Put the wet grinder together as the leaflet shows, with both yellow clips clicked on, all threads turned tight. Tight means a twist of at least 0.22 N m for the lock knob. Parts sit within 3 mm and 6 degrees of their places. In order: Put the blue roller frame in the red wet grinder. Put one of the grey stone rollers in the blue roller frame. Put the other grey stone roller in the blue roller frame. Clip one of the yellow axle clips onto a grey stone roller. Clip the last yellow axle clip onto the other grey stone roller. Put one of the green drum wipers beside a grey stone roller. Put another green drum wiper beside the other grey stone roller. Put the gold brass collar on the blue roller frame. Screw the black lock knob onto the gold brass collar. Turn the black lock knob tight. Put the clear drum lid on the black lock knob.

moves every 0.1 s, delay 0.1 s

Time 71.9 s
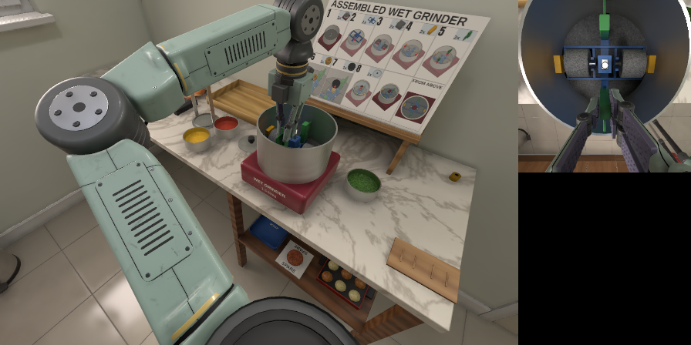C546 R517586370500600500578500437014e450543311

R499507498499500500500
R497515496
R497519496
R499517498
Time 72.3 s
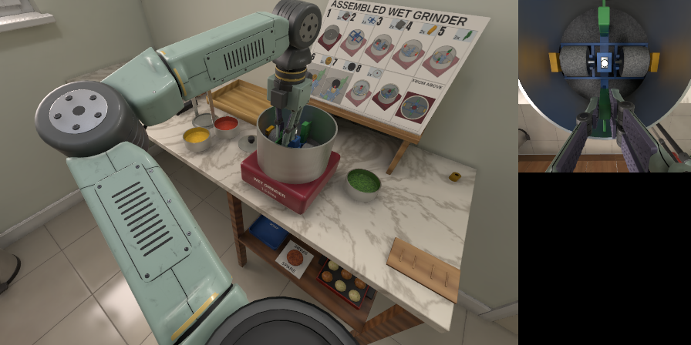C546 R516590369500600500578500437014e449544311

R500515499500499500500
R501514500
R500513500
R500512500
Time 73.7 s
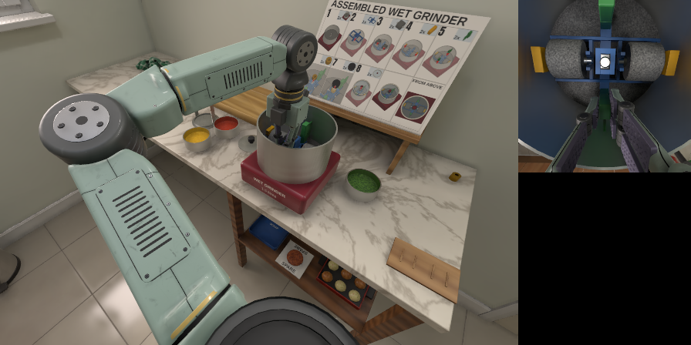C546 R517599368500600500580500439014e447548312

hold
hold
hold
hold
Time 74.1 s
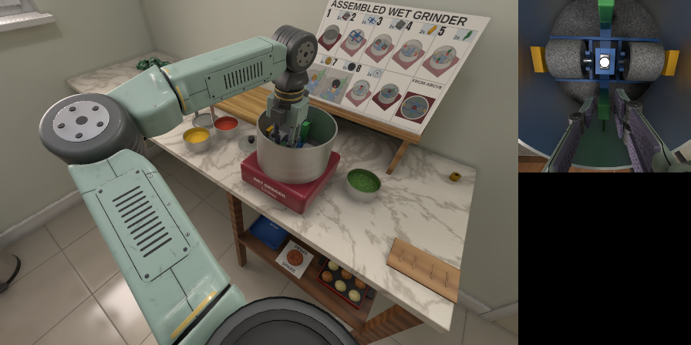C546 R517599368500600500580500439032e447548312

R500498500
R500490500
R500481500
R501473501
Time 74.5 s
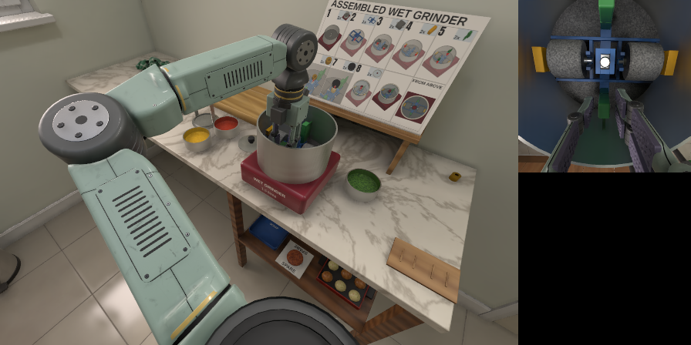C546 R517597368500600500580500440032e447547311

R501470502
R500463502
R500460501
R500465499
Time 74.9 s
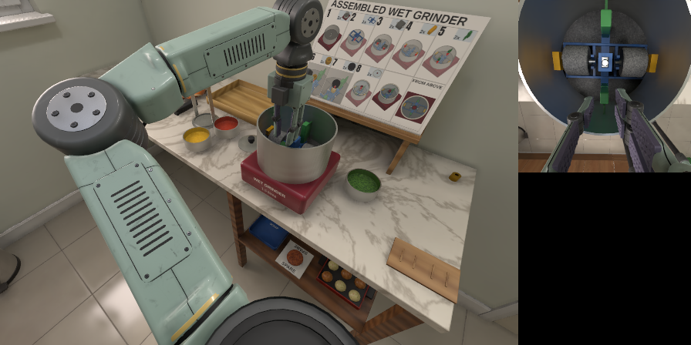C546 R517585369500600500580500439032e450542311

R499477498
R500488498
hold
R500500500
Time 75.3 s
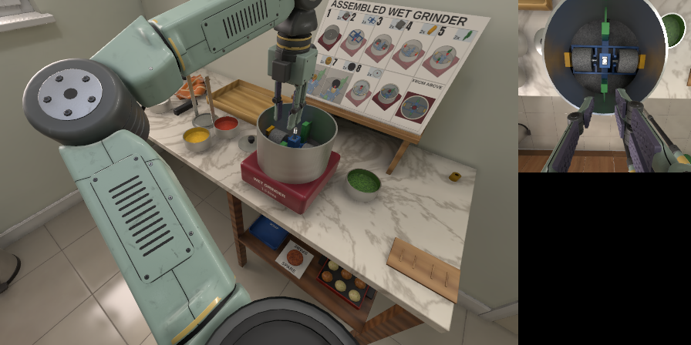C546 R517574368500600500580500439032e452537310

hold
hold
hold
B504500496
B516499486
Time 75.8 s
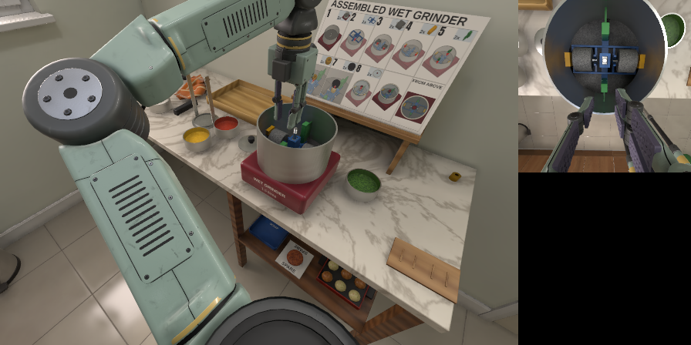C546 R517574368500600500580500439032e452537310

B532498472
B546496460
B555494453
B555494452
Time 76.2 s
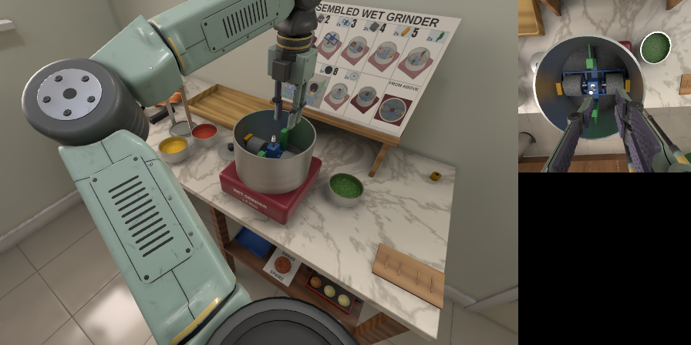C546 R517574368500600500580500439032e450537306

B549495457
B535497469
B518498484
hold
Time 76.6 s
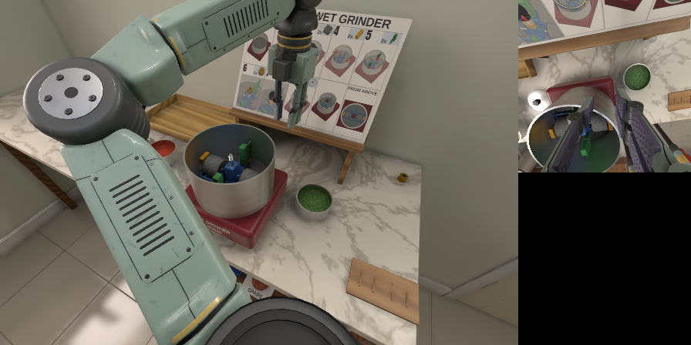C547 R517574368500600499580500439032e451537308

hold
hold
hold
hold
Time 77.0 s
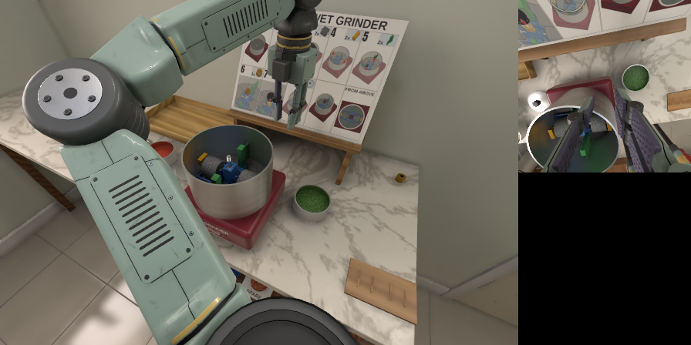C546 R517574368500600500580500439032e452537310

hold
hold
hold
R511505497500499500520
R524511493500498500500
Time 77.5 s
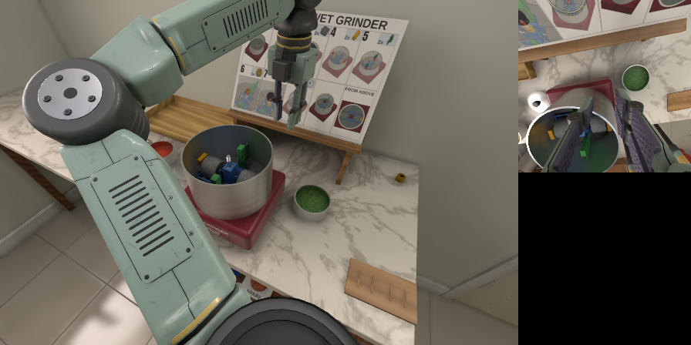C546 R517574368500600500580500440032e452537310

R541519488500497500500
R551524485500496500500
R560527483500496500500e527515527
R561527483500496500500e532518529
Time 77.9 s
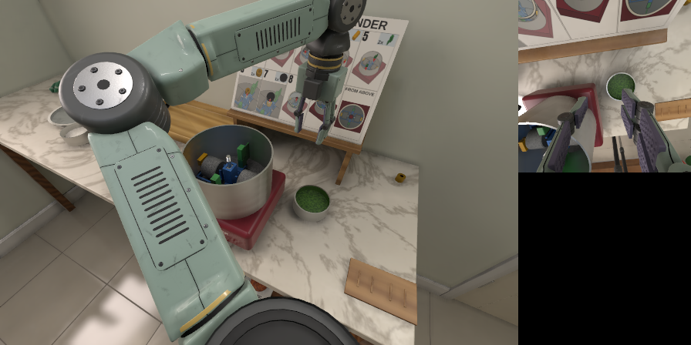C546 R534582363499600500583500444052e458537315

R563528484500496499500e536513526
R562528485500496499500
R562528487500496499500
R560528491500496500500
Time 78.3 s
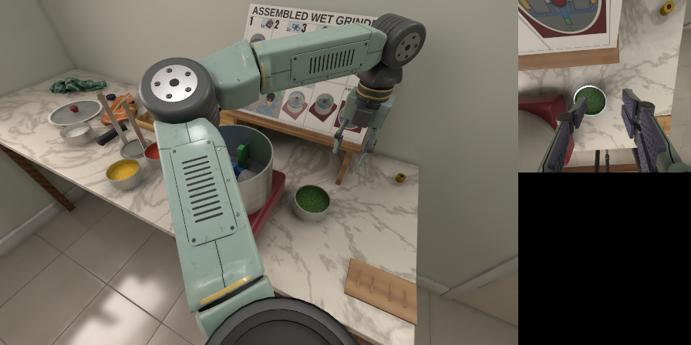C546 R560594357500600499586500448052e473542326

R554525499501496500500
R551524506501496499500
R550526517501497499500
R552529524500497499500
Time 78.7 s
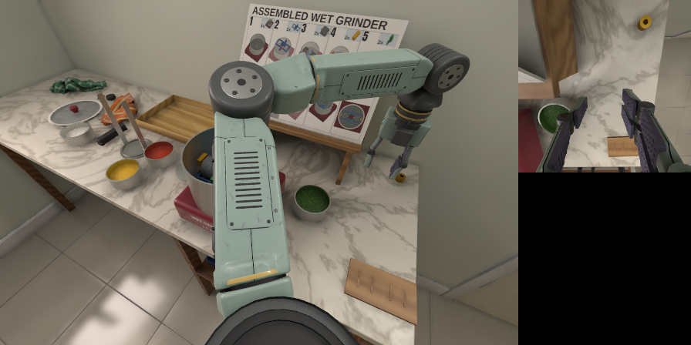C546 R583604357499600500588500453052e494546332

R554530530500496499500
R554531533501496499500
R549529533502496499500
R545527531501497499500
